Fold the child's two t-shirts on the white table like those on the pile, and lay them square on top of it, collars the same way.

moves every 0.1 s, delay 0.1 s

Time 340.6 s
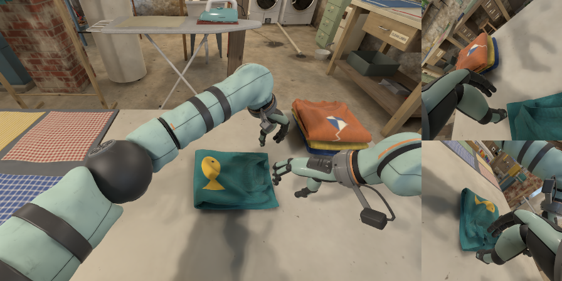C544 R546595307487599510422483561039t513514604i518565605m504565605e632548249 L544594343493600497409493460038t512486604i518435605m503435605e470558289 E500528

R496499497500513499500 L498499498i500499500
R495499497500513499500 L498499497500501500500
R495499497499513500500 L498499497
R495499497499514500500
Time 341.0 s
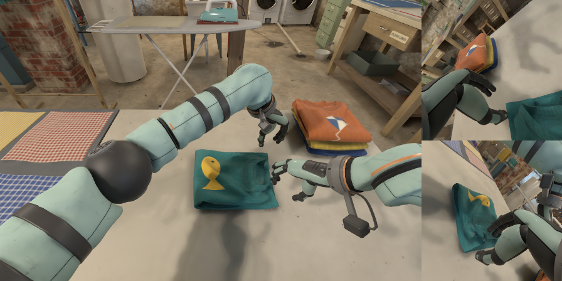C544 R545595306490599511436485575040t513513604i518565605m504565605e631550252 L544595343493600497408493461039t512486604i518434605m503434605e470558289 E500528

R495499498500514499500 L497499498500501500500
R495499498500514499500 L497499497
R494499498499515499500 L497500497
R494500498499515500500 L497500498501501500500
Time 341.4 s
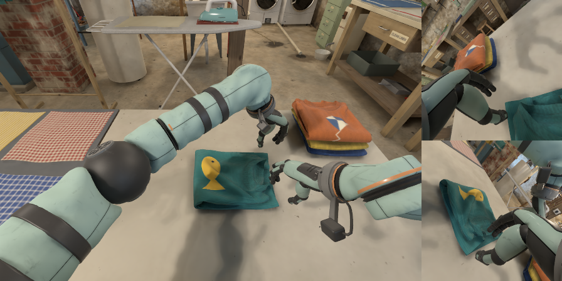C544 R543595306493599512454486588040t513513604i518565605m504565605e628553257 L543595342493600497408492462040t512486604i518434605m503434605e469559289 E500528

R494500498499515500500 L497499498501502499500
R493500499499516499500e485505522 L498500497500502499500
R492501500499516499500 L497501497500502500500
R492502500499515500500 L497502497500502500500
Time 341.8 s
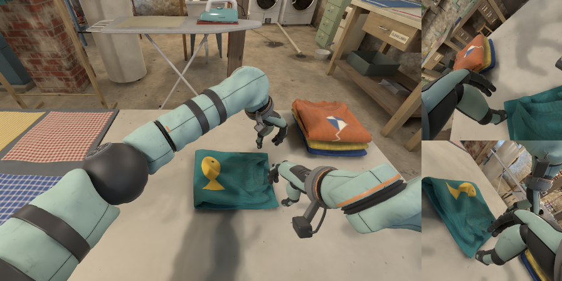C544 R541596306497599512476488596040t513513604i518565605m504565605e622556266 L543596342494600498407493465040t512486604i518434605m503434605e468560290 E500528

R493503501499515500500 L497503497500502499500
R494504501500515499500 L497503497
R494504501500514499500 L497504497500501499500
R494504501499514500500 L497505497500502500500
